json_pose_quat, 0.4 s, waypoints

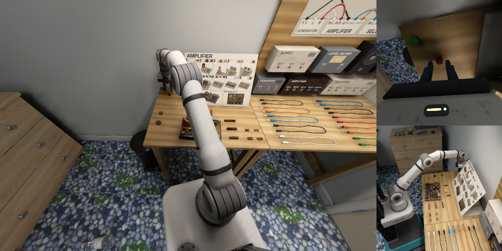R 755 85 41, 0 0 -100, -35 -94 0, 31. Base. Head -14 50. Camera -1 131 552, 62 -15 -77, -24 -97 0
{"arm": {"position": [0.755, 0.085, 0.041], "rotation": [0.000, 0.984, -0.177, -0.002], "gripper": 0.031}, "base": [0.000, 0.000, 0.000], "head": [-0.243, 0.874]}

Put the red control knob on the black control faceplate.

{"arm": {"position": [0.754, 0.085, 0.015], "gripper": 0.023}}
